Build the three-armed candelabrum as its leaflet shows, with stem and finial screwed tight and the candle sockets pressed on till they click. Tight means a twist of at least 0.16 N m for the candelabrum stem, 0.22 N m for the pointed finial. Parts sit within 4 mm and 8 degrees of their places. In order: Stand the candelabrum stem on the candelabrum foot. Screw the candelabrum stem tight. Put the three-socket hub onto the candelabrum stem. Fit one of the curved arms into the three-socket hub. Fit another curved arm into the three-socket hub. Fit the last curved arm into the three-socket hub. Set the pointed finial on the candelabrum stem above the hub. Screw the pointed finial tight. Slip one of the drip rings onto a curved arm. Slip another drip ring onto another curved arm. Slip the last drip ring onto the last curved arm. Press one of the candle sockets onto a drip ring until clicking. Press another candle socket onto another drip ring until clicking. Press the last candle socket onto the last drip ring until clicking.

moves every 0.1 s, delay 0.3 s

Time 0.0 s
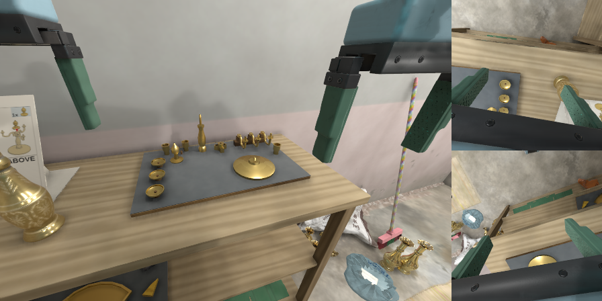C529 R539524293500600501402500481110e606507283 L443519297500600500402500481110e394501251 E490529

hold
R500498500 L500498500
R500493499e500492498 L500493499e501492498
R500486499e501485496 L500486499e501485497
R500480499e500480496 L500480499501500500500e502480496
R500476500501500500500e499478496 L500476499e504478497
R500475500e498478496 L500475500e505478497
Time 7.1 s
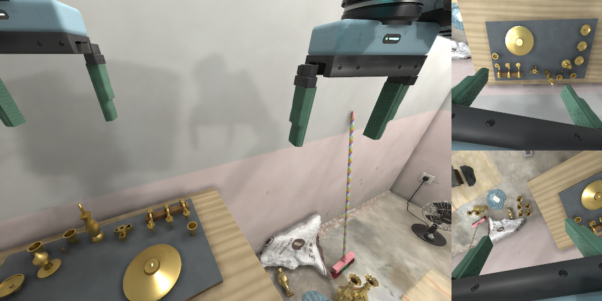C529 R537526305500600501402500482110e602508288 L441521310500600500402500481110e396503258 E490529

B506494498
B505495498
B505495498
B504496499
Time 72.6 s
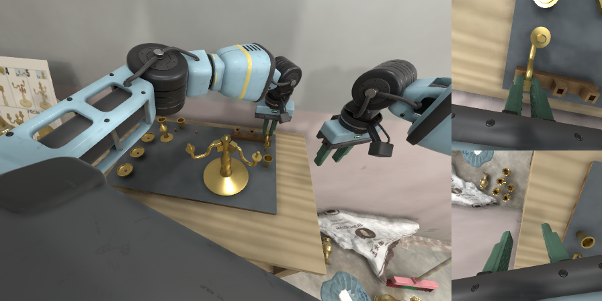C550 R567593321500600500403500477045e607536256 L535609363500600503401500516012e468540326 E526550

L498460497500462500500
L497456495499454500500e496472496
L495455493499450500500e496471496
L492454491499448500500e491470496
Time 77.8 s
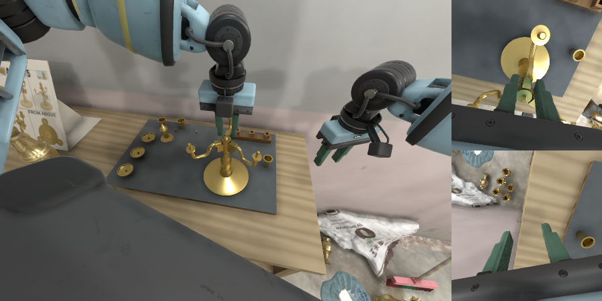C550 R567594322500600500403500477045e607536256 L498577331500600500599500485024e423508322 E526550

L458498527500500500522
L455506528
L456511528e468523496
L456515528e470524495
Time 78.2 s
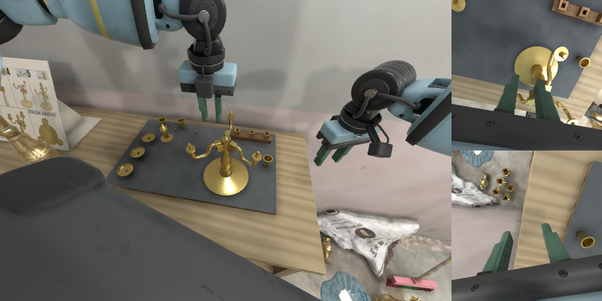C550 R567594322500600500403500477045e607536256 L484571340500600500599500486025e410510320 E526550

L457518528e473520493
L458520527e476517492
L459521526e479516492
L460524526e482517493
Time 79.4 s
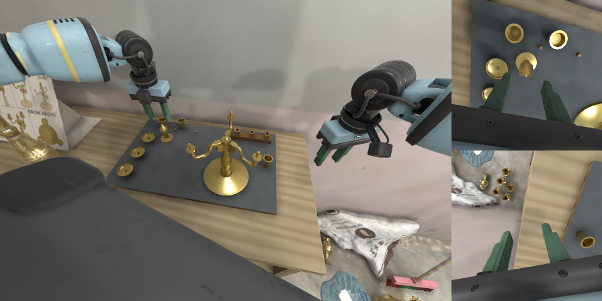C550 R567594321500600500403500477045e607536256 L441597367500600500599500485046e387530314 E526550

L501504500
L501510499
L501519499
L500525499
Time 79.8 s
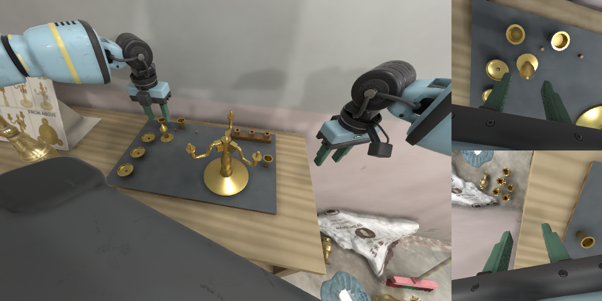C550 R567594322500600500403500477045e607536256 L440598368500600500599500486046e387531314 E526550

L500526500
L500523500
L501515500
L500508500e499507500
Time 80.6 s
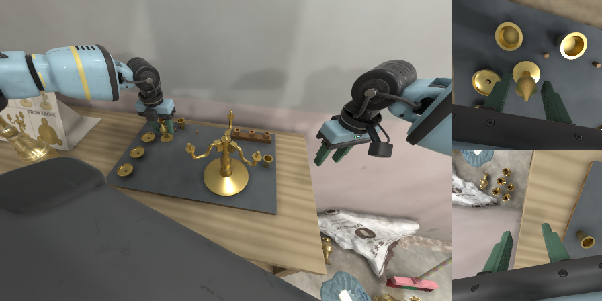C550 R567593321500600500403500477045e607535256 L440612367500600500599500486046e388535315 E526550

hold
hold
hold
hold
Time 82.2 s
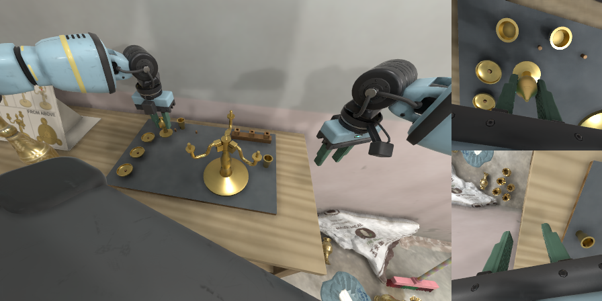C550 R567593321500600500403500477045e607535256 L443602365500600500599500486027e387533314 E526550

L535464476500475500500
L535467475500472500500
L536466474500471500500
L538468473499471500500
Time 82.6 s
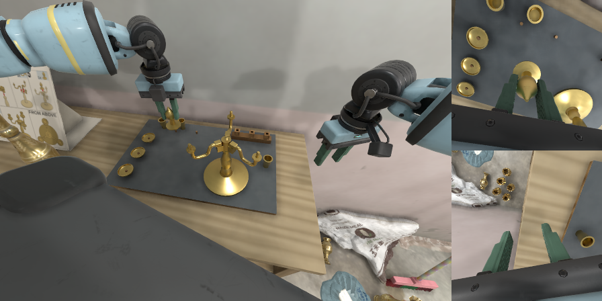C550 R567594322500600500403500477045e607536256 L459584355500600500600500509027e393524316 E526550

L538471473499472500500e528474504
L539473472500471500500e530472502
L540475472500471500500e532474501
L542478470500471500500e535475500
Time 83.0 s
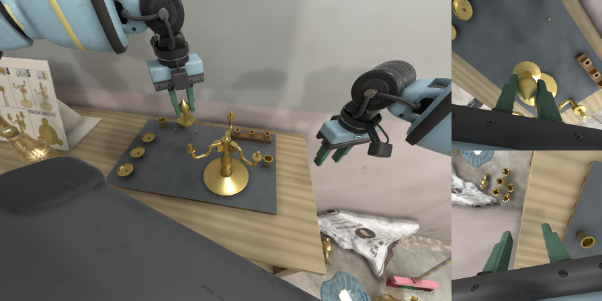C550 R567594321500600500403500477045e607536256 L475569344500600500587500550027e404514319 E526550

L541484470499473500500e536476498
L537495473499478500500
L531505478500483499500
L519510486500491499500
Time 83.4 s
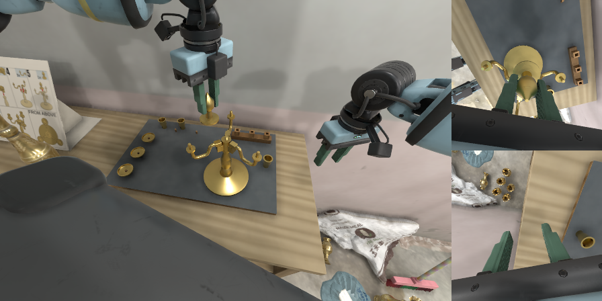C550 R567594321500600500403500477045e607536256 L490560333500600500562500578027e415505319 E526550

L509509494500497500500
L502505499500499500500
L500501500
hold
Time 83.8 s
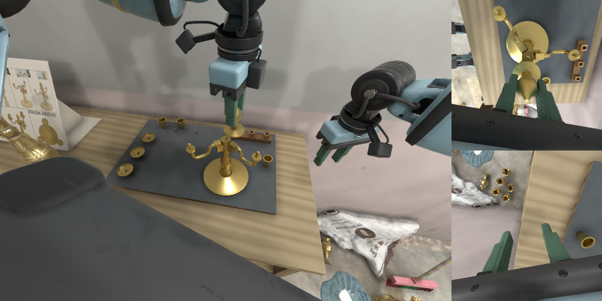C550 R567594322500600500403500477045e607536256 L503561323500600500541500591027e427500319 E526550

hold
L497501501
L494502503
L489503505
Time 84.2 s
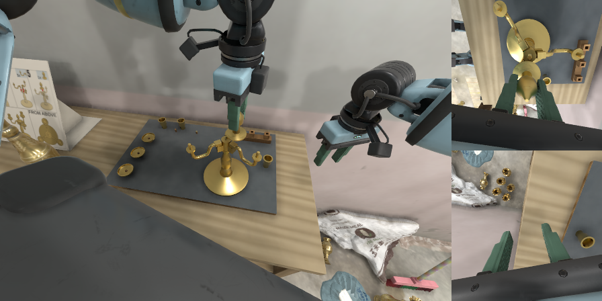C550 R567594322500600500403500477045e607536256 L504562323500600500540500592027e428500319 E526550

L487505506
L490506504
L495506502
L498506501
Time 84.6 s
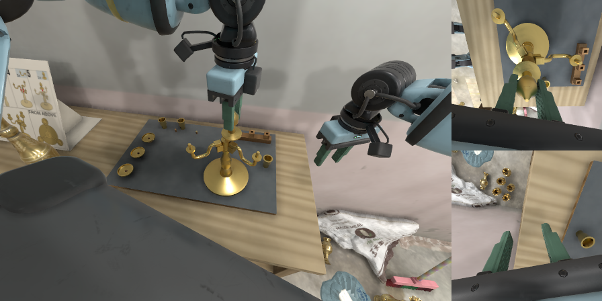C550 R567594322500600500403500477045e607536256 L501564324500600500540500592027e425501319 E526550

L499506500
L500507500
L500507500
L500505500
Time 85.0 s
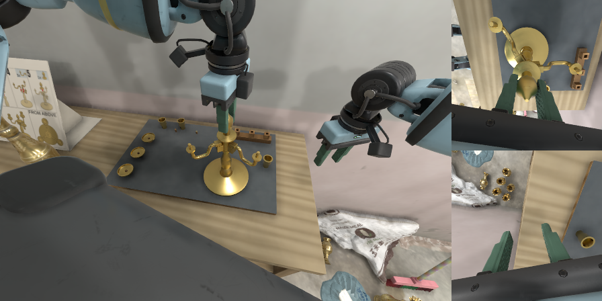C550 R567594322500600500403500477045e607536256 L499567325500600500540500592027e422503320 E526550

L501503500
hold
hold
L501504500500522500500
L501504500500544500500e499510505
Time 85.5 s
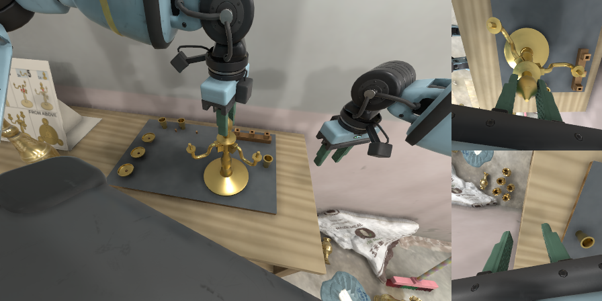C550 R567594322500600500403500477045e607536256 L499569325500600500540500592027e423504321 E526550

L500504500499553500500e499511505
L500504500500554500500e499511505
L500504500500554500500e499513506
L500504500499554500500e499513506
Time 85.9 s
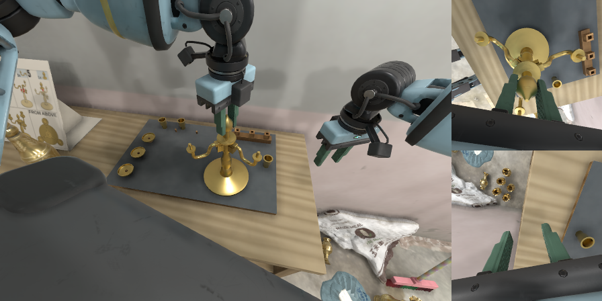C550 R567594321500600500403500477045e607536256 L499569325500600500580500560027e422507322 E526550

L500503500500554500500e500512505
L500504500500554500500
L500503500500554500500e500510504
L500503500500554500500
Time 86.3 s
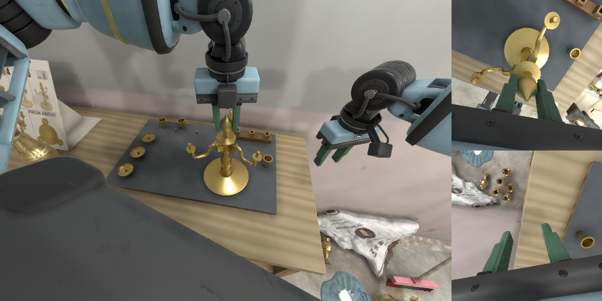C550 R567594322500600500403500477045e607536256 L498569325500600500600500494027e422511324 E526550

L500503500500553500500
L500503500500554500500e501508503
L500503500500554500500
L500503500500554500500
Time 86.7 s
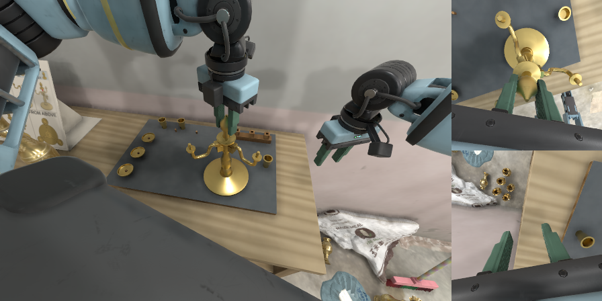C550 R567594322500600500403500477045e607536256 L498569325500600500566500425027e422515325 E526550

L500503500500554500500
L501503500500554500500e502509503
L501503500500554500500
L500503500500554500500e500507502
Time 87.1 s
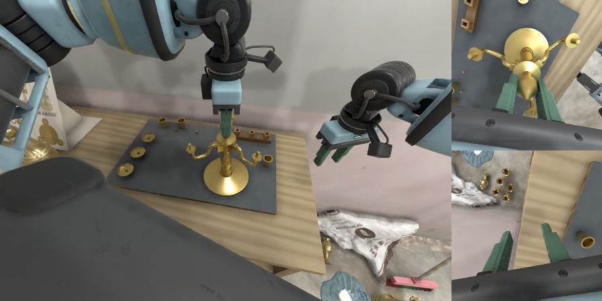C550 R567594322500600500403500477045e607536256 L498569325500600500491500400027e422519327 E526550

L500503500500554500500
L500503500500554500500
L500503500500555500500e501507502
L500503500500554500500
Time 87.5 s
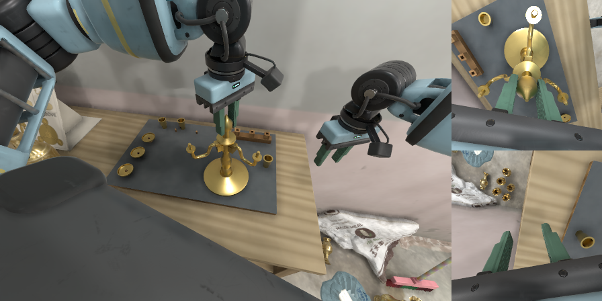C550 R567594321500600500403500477045e607536256 L498569325500600500423500436027e422522327 E526550

L501503500500554500500
L501503500500554500500e501507502
L500503500500554499500
L500503500500554500500
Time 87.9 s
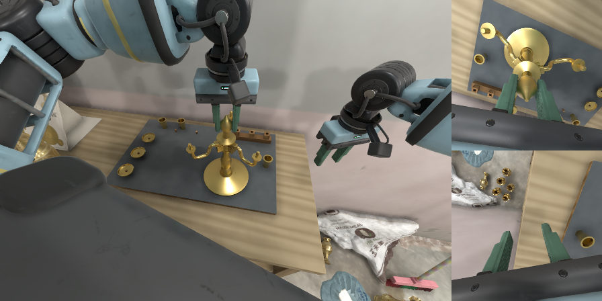C550 R567594322500600500403500477045e607536256 L498569326500600500402500522027e423526329 E526550

L500503500500554500500e502509502
L500503500500551499500
L500503500500539500500e501505501
L500504500500526500510
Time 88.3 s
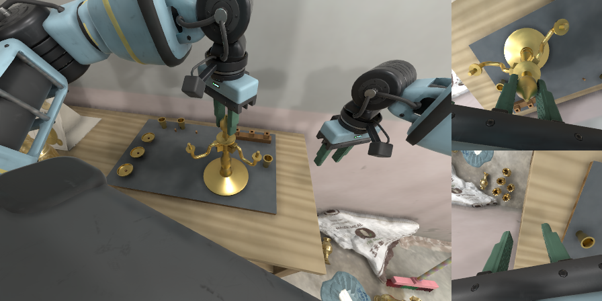C550 R567593321500600500403500477045e607535256 L498569325500600500439500579027e423528329 E526550

L500504500500513500508
hold
hold
L500500500500497500500
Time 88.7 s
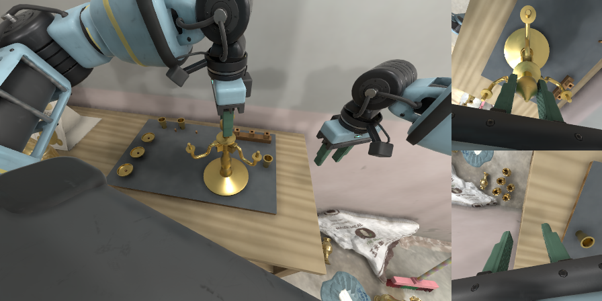C550 R567593321500600500403500477045e607535256 L498570325500600500486500599035e423530330 E526550

L500500500500477500500
L500500500500456500500e497492498
L500500500500446500500
L500500500500445500500
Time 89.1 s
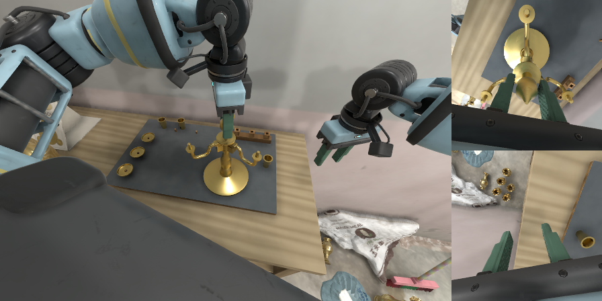C550 R567593321500600500403500477045e607535256 L498570325500600500481500598035e423530330 E526550

L500502500499445500500
L501499500500445500500e498491499
L500500500500444500500
L500500500500445500500
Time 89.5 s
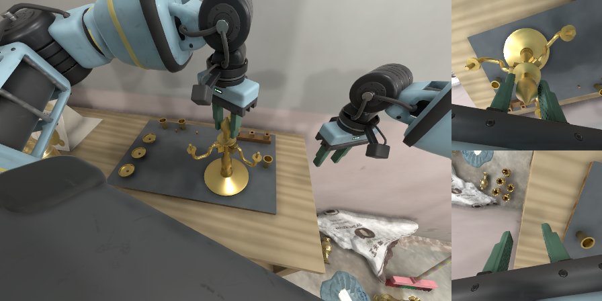C550 R567595322500600500403500477045e607536256 L499571326500600500411500546035e423529329 E526550

L500498500500444500500e498490497
L500500500500445500500
L500500500500445500500
L500500500500444500500
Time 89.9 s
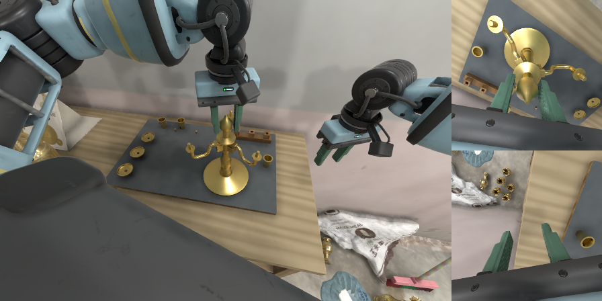C550 R567593321500600500403500477045e607535256 L498570325500600500403500475035e422525328 E526550

L500500500500445500500e499493498
L500500500500445500500
L500500500500445500500e499491497
L500501500500445500500
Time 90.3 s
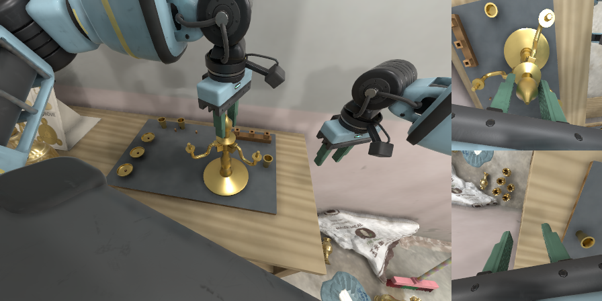C550 R567593321500600500403500477045e607536256 L498570325500600500463500407035e422521327 E526550

L500500500500445500500e498489496
L500500500500445500500
L500500500500444500500
L500500500500448500500
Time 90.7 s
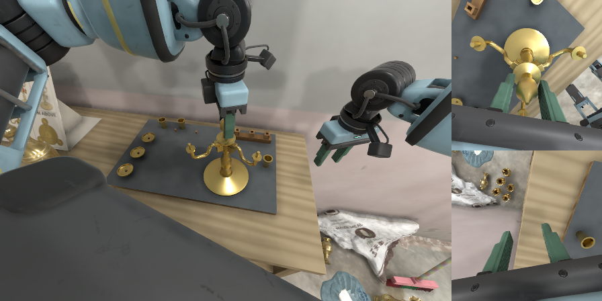C550 R567594321500600500403500477045e607536256 L498570325500600500543500410035e422517326 E526550

L500500500500468500500
L500500500500489500500
L500500500500498500500
L500500500500500500480
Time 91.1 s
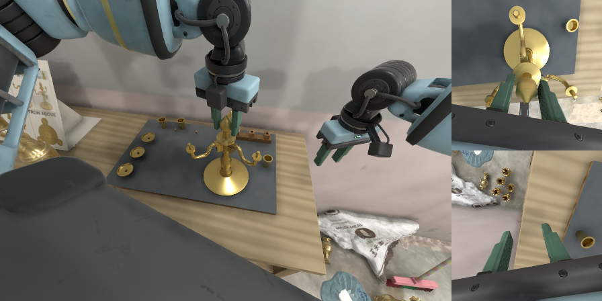C550 R567593321500600500403500477045e607536256 L498570325500600500591500458035e421514325 E526550

hold
hold
hold
L500500500500504500500
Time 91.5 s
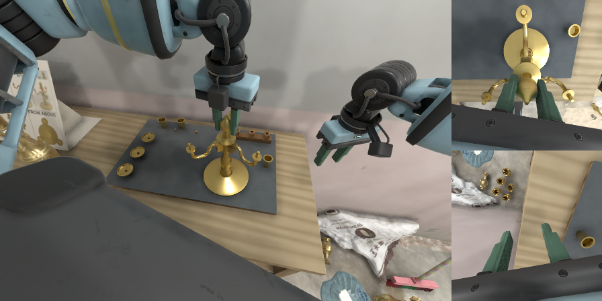C550 R567594321500600500403500477045e607536256 L498570325500600500592500460027e421514325 E526550

L500500500500523500500e500500500
L500500500500544500500
L500500500500554500500
L500500500500556500500
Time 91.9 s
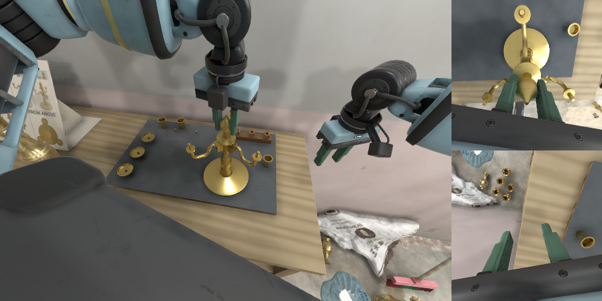C550 R567594321500600500403500477045e607536256 L498570325500600500589500454027e421514325 E526550

L500500500500556500500e501508503
L500500500500555500500
L500500500500555500500
L500500500500555500500e501507502
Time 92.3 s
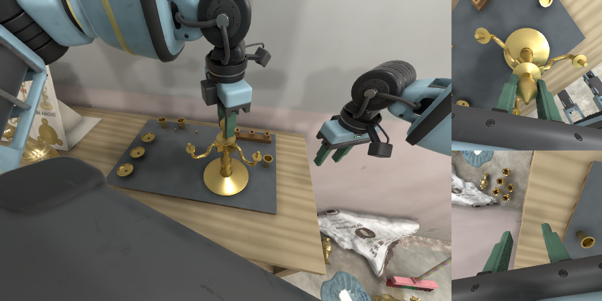C550 R567594322500600500403500477045e607536256 L499570325500600500519500402027e422519326 E526550

L500500500500555500500
L500500500500556499500
L500500501500556499500e501507502
L500500500500555500500
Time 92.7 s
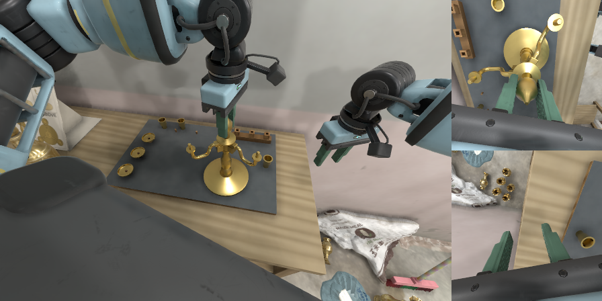C550 R567594321500600500403500477045e607536256 L498570325500600500441500419027e422522328 E526550

L500500500500555499500
L500500501500555499500e500505502
L501500501500556499500
L501500500500556499500
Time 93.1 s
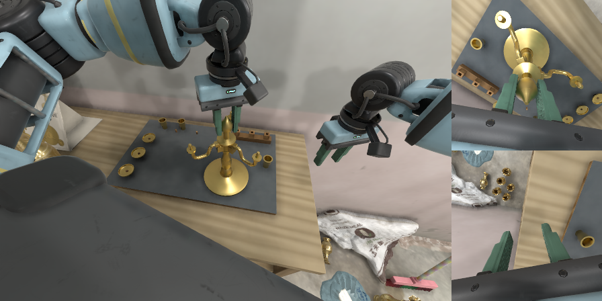C550 R567594322500600500403500477045e607536256 L499571326500600500402500479027e422525329 E526550

L501500501500555499500e500505501
L501500500500556499500
L501500500500555499500
L501500500500552499500
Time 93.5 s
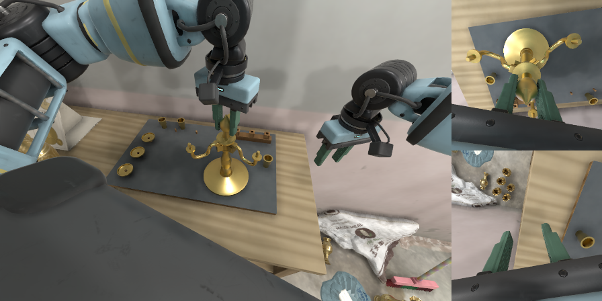C550 R567593321500600500403500477045e607535256 L498570325499600500419500559027e423527329 E526550

L501500500500532499500
L501500500500511500500
L501500500500502500500
hold
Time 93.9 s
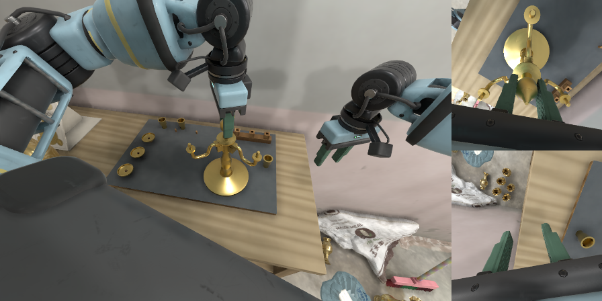C550 R567594321500600500403500477045e607536256 L498570325500600500483500598027e423530330 E526550

L501500500500500500510
L501500500500500500508
hold
hold
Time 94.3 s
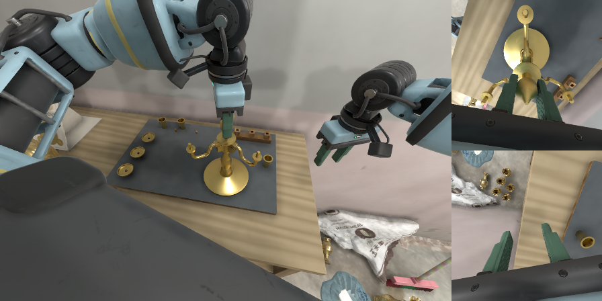C550 R567594321500600500403500477045e607536256 L498570325500600500487500599028e423531330 E526550

L499500500500496500500
L499500500500477500500e498495499
L500500500500456500500
L500500500500447500500
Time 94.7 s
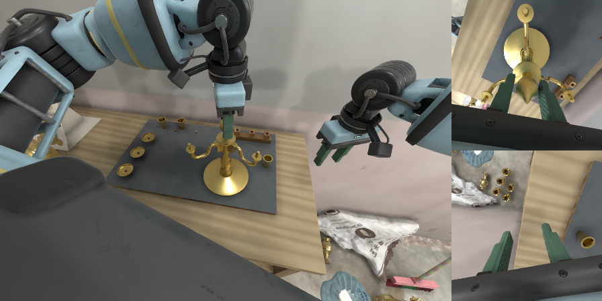C550 R567594321500600500403500477045e607536256 L499570325500600500486500599035e424531330 E526550

L500499500500445499500e497493498
L500500500500444500500
L500500500500444500500e498491498
L500502500499445500500
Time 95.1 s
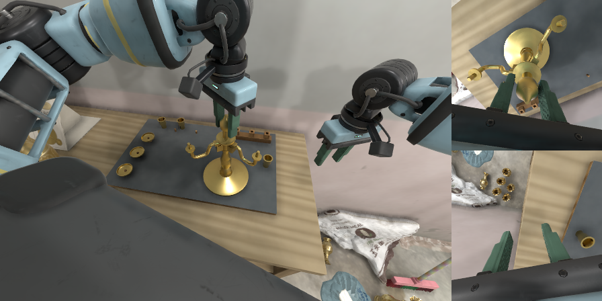C550 R567593321500600500403500477045e607535256 L498570325500600500430500571035e423528329 E526550

L500500500500445500500
Re500499500 L500500500500445500500e498492498
L500499500500446500500
L499499500500445500500
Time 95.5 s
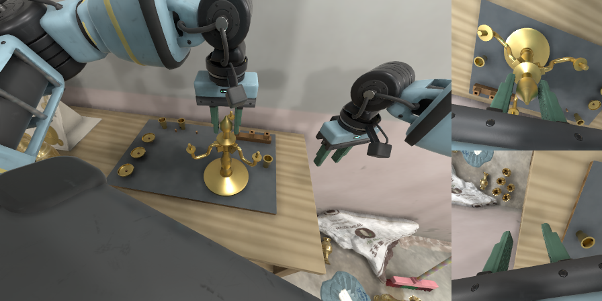C550 R567594322500600500403500477045e607536256 L498571326500600500400500495035e422526329 E526550

L500500500500444500500e498493498
L500501500500445500500
L500500500500446500500e499491497
L500500500500445500500
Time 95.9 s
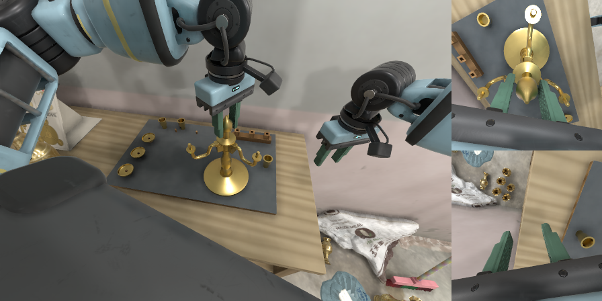C550 R567594322500600500403500477045e607535256 L498571325500600500436500423035e422523328 E526550

L500499500500445500500
L500499500500445500500e499491497
L500500500500445500500
L500500500500445500500e500489496
